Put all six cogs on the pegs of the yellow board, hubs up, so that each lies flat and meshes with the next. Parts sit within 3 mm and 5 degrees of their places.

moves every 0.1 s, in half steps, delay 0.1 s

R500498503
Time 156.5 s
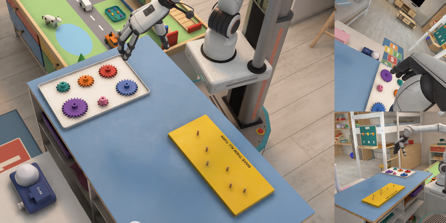C550 R497791566500600499407500463136t521485675i530648677m506649678r482650673l460647646e591734664

hold
Ri501500500m501500500r500485502l500497502
Ri503500500m502500500r501441491l502469509
Rm503500500r502416458l509424494
Ri503501500r503429424l511413455
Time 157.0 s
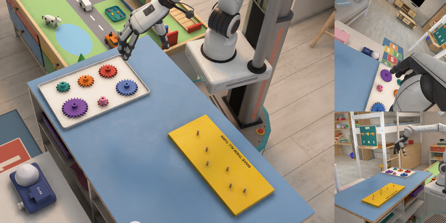C550 R497791566500600499407500463136t521485675i532648677m507649678r483609671l461627653e591734664

R500500500r501467433l506445432
Rr501494464l502484451
Rl501501481
Ri500499500r501500498l501501494
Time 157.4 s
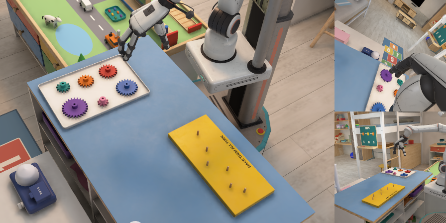C550 R497791566500600499407500463136t521484675i534648677m509649678r485557595l469554590e591734664

R494506508t500506502i500494501m500494500r501500499l501501495
R488520516t500511502i500489501m500488500l500501496
R479536524500498500500t500511501i500493499m500488500
R473552532500496500500t500511500i500496498m500488500
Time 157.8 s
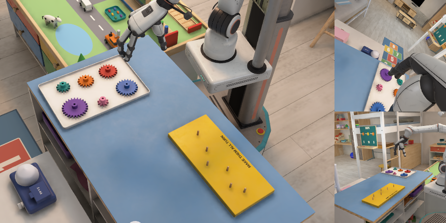C550 R495794568500600500407500463125t522492677i534637680m509640678r486557594l470555585e591734664

R465566539500494500500t500509499i500494498m500488500
R461580543499492502500t500511500i500489500m500488500
R460588545499490502500t500512500i500488500m500488500
R463590542500490500500t500512500i500487500m500488500
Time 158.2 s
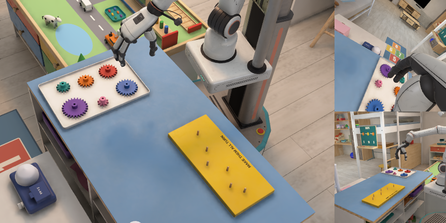C550 R487810576500600500409500458100t522505677i533627678m509626678r486557594l470555585e593734663

R466596537500490500500t500511500i500488500m500488500
R470600535499490502500t500510500i500488500m500488500
R475594529499492502500t500510500i500488500m500488500
R480584522500494503500t500510500i500488500m500488500
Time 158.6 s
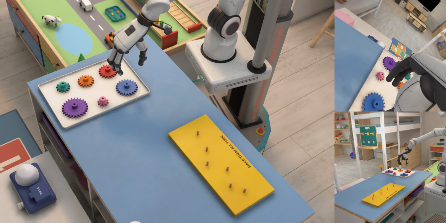C550 R480833584501600500413501450067t522520677i533610678m509608678r486557594l470555585e587733656

R487574517500496503500t500509500i500488500m500488500
R493560512499498502500t500510500i500495500m500495500
R495544509t500510500i500495500m500495500
R498530506t500503499m500497499r500500499l500500499
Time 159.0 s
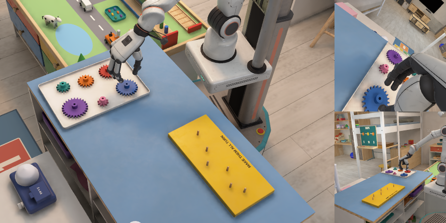C550 R477846587501600500415501448047t522531677i533600678m509598678r486557594l470555585e583733653

R498516503t501513497i499490498m500490497r500500496l501501497
Rt500502500i500498500m501500500r499500500l501500500
R502500501t500510498i500496499m500497499r500500499l501500499
Rt499496502i501504501m500505502r500500502l500499502
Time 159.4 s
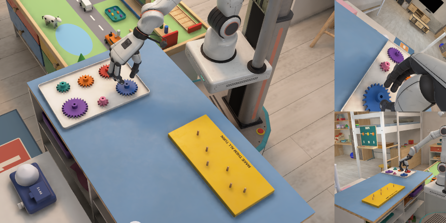C550 R477849587500600500414500448033t522539676i533593677m509593677r486557592l470556584e580733652

Rl500500501
Rm500503501
hold
R500498503
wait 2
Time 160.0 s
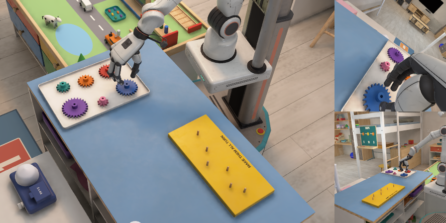C550 R477849587500600500414500448038t521537677i534596678m509596678r486557594l470555585e581733652

R500500500t500503500
R501512498t500507500i500495500m500495500
R500526497
R501534498t500506500i500495500m500495500
R500532500t500505500i500495500m500495500
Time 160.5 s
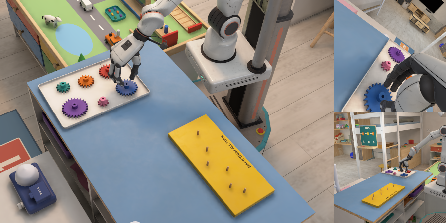C550 R477853587500600500414500448028t521543677i534592678m509592678r486557594l470555585e578733651

R500522500t500505500i500495500m500495500
R500514503t500505500i500495500m500495500
R500506503t500506500i500495500m500495500
Rt500503500i500499500m500495500
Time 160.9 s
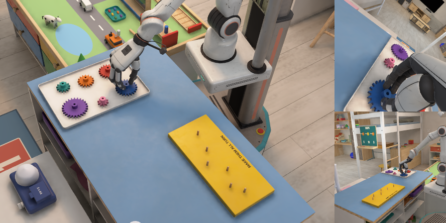C550 R477857587500600500414500448018t521548677i534587678m509587678r486557594l470555585e576733649

Rt500500499m500495500
Rt500506498i499497499m500499499r500500499l500500499
Rt501511497i499494499m500498498r500500496l501500496
Rt501512497
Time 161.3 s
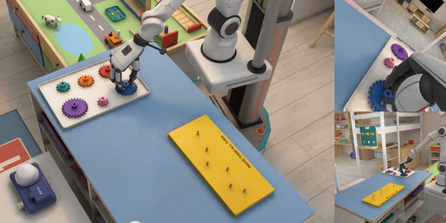C550 R477857587500600500414500448015t521548677i534586678m509583678r486557594l470556585e576733649

Ri499495498m500497498r500500496l501501496
R502498501m500496498r500500496l501501496
R500490500i499494498r500500496
R500478500r500501496l501501497
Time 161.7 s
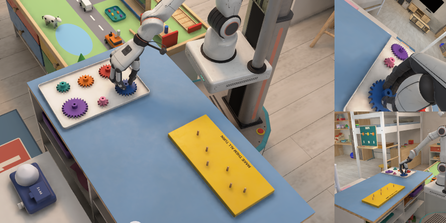C550 R477857587500600500414500448013t521550677i534586678m509584677r486557588l470556579e576733650

R500464500r500501496l500501497
R500456503r500501496l500501497
R499456502r499501496l500501497
R500466500t501511497m500495498l500501497
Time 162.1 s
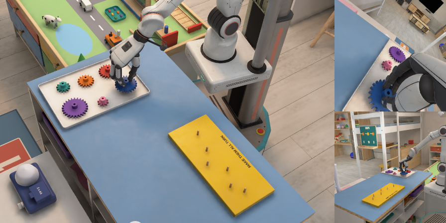C550 R477851587500600500414500448013t521550677i534585678m509584677r486558583l470558576e579733652

R500480500t502513496i498493498r499502498
Rl500501498
Rm499494498r500502499
Rr500502499
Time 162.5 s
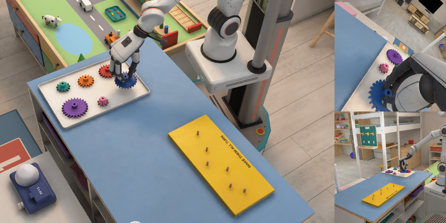C550 R477846587500600500414500448013t521551677i534586678m509584677r486559580l469559573e582733653

R503498500
R513496493
R527492481
R543488470500498500500
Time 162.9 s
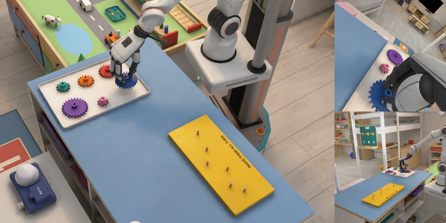C550 R478846586500600500414500448013t521551676i534586678m508584678r486561580l469559572e582733653

R559484460500496500500
R571484451498494499500
R580482443498492499500
R582484440497492498500
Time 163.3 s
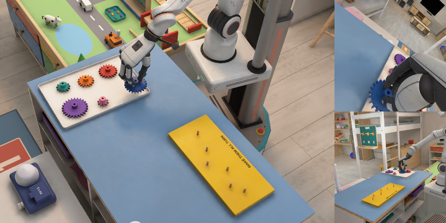C550 R490843577500600500416500446013t521551676i534586678m508584678r486561580l469559572e587733657

R584488441497492498500
R584492441497492498500
R586494438495490496500t501512497i499492498m500495498
R586498438495490496500
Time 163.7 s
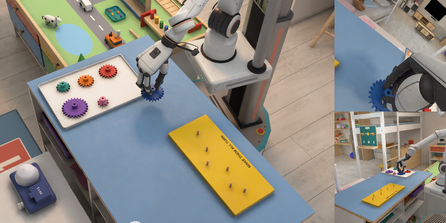C550 R507840564499600498419499442013t521551676i534586678m508584678r486561580l469559572e589734663

R585500439497492498500
R580502443497494498500
R574500446497494498500
R561500457
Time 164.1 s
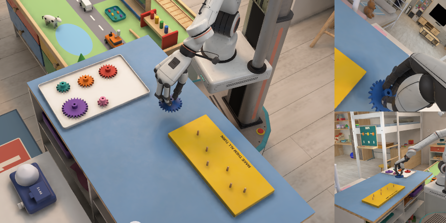C550 R526840551500600496422497437012t521551677i534585679m508584678r486561580l469559572e586734664

R551500464
R537500475
R525498484
R512498491
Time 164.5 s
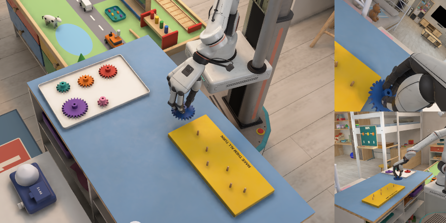C550 R537840542500600496423497436012t521551677i534585679m508584678r486561580l469559572e584733661

hold
hold
hold
R500498503498500499500
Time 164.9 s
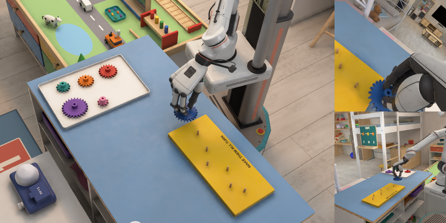C550 R539840541501600495423498436012t521551677i534585679m508584678r486561580l469559572e583733660

R502498501
R510498487
R523500470
R536500454
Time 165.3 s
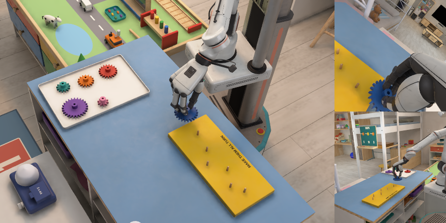C550 R540840540501600495423498436012t521551677i534585679m508584678r486561580l469559572e583733659

R543502445501502498500
R539506449
R532512459498502499500i498492497
R521514473
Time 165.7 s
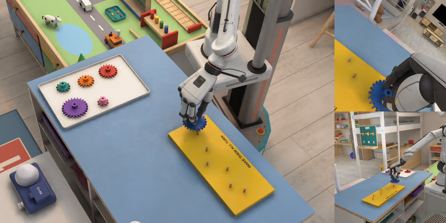C550 R548841529502600496422499437012t521551677i534585679m508584678r486561580l469559572e581733649

R513512487
R504506495
R500500500
hold
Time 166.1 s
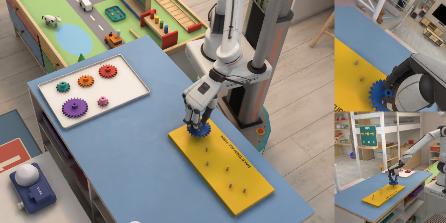C550 R551844524502600495422498437012t521551677i534585678m508584678r486561580l469559572e581734644

hold
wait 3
R498498503
hold
hold
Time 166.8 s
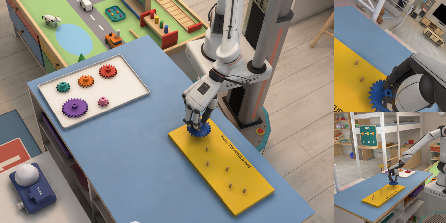C550 R551844525502600495422498437012t521551677i534585678m508584678r486561580l469559572e581733644

hold
R502502501503500500500
R503508500506498499500
R501510498504498501500
R500508500
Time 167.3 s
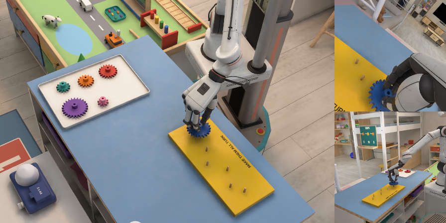C550 R551845525502600497422500437012t521551677i534585678m508584678r486561580l469559572e581734643

R500508503
R500514503
R499518502
R499520502
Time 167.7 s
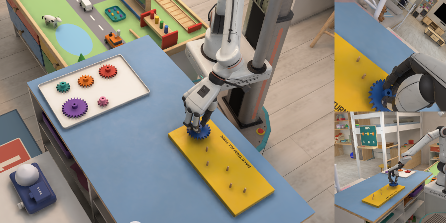C550 R552847524502600498423500437012t521551677i534585678m508584678r486561580l469559572e581734641

R500518503
R500516503
R499512502
R499510502
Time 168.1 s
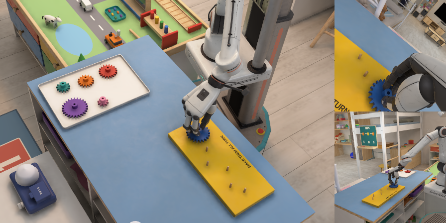C550 R552852524502600498423500437012t521551677i534585678m508584678r486561580l469559572e580734639

hold
R500500503
hold
hold
Rt501509497i499494498m500497499
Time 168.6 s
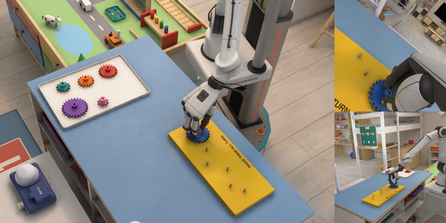C550 R551853524502600498423500437013t521550677i534586678m508584678r486561580l469559572e580734638

R500498503t500503499i500498499m500499499
Rt500499500i500501500m500501500
R499496502t500499500i500501500m500501500
R499486502t500498500i499502500m500502500
R498472503t500498500i500502500m500502500
R490458510t500493500i500505500m500506500r500499502l500499502
R480454520t500488500i500510500m500511500r500496505
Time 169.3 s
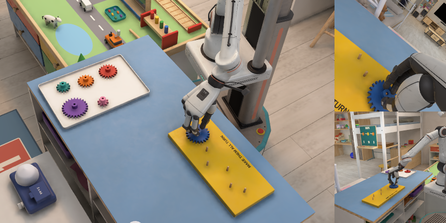C550 R551850525502600498423500437018t521548677i534588678m508586678r486561580l469559572e580734640

R459462537500502500500i500508500m500509500r500497509l501497507
R440478555500504500500i500504500r500499506l501498504
R427490568500506500500r500500504l501498508
R422496571500508500500r500500503
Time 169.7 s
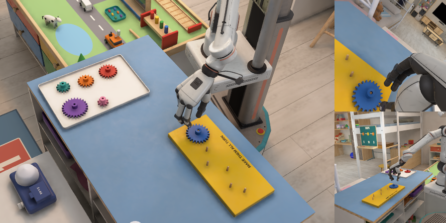C550 R543843532502600497422500438039t521537677i534597678m508596678r486557587l469556578e581733650

R419498572502510501500t501500500l501499505
R419498572502510501500r500500503
R419500572502510501500m501500500r500500503l501500502
R420500574503510502500r500500503l500500501
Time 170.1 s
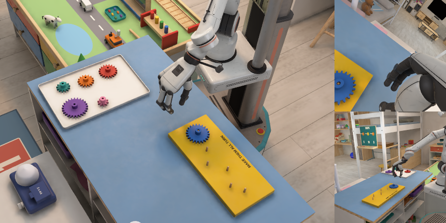C550 R526842547502600497418500443039t521536677i534597678m508597678r486557591l470555583e584733658

R420498574503512502500
R421498573503512502500
R419500572503512502500
R419498572502512504500
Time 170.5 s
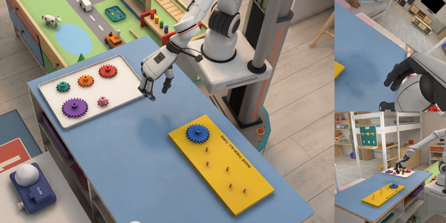C550 R508842563502600498414501449039t521536677i534597678m509597678r486557593l470555584e587734661

R418498573500512503500
R418498573502512501500
R418498573503512502500
R418500573503510502500
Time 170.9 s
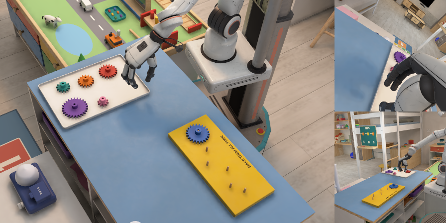C550 R490842579502600498410501457039t521536677i534597678m509597678r486557594l470555584e588734658

R419502572502510504500
R418504573502510504500
R421512573503508502500
R422520571503506502500
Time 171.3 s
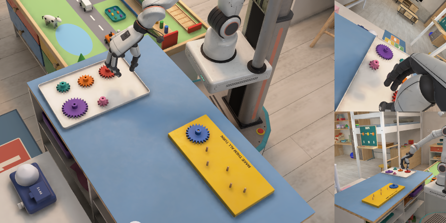C550 R473843594501600498407500464039t522536677i534597678m509597678r486557594l470555584e583733654

R431524563
R442522552
R458516538
R473510525
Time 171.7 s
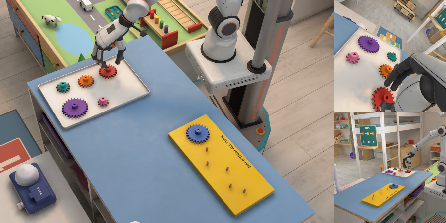C550 R458848608501600499406501466039t522536677i534597678m509597678r486557594l470555584e573734650

R489504511
hold
hold
hold
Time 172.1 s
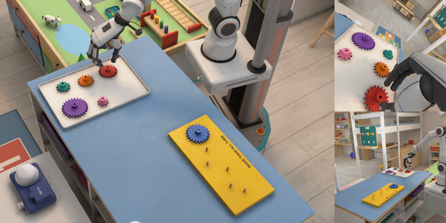C550 R454849611500600500406500466039t522536677i534597678m509597678r486557594l470555584e570734650

hold
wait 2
R503500500
hold
hold
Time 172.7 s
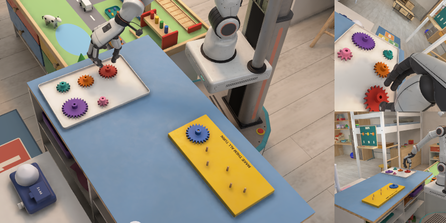C550 R454849611500600500406500466039t521536677i534597678m509597678r486557594l470555584e570734650

hold
R503512500t500506500i500494500m500496500
R504526498
R504532498t500506500i500494500m500495500
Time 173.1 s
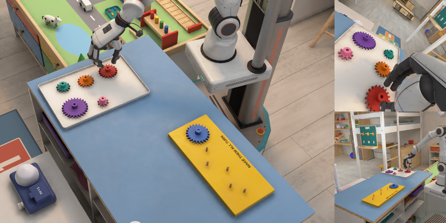C550 R454851610500600500406500466034t522539677i534594678m509595678r486557594l470555584e570734650

R504530498t500505500i500494500m500495500
R503524500t500504500i500494500
R500514500t500505500i500494500m500495500
Rt500505500i500494500m500495501
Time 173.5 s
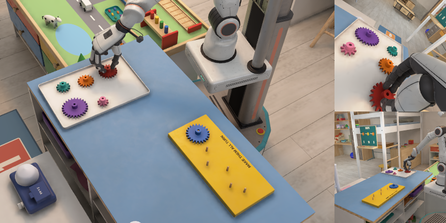C550 R455857610500600500406500466021t522545677i534586678m509589678r486557594l470555584e566735649

R502500501t499505500i500494500
Rt500500499i499499500m500495500
Rt500504499i499497499m500498499
Rt502510497i499495498m499497498r500500498l501501498
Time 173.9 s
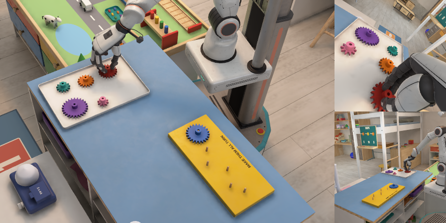C550 R455858610500600500406500466016t521546677i534583679m509584679r486557594l470555584e566735649

Rt502514496i499493497m499496497r500500496l501501496
Rt501511497i499495498m500496498r500500496
Ri498494498m500497499r500500496l501501496
R502490501r500500496l501501496
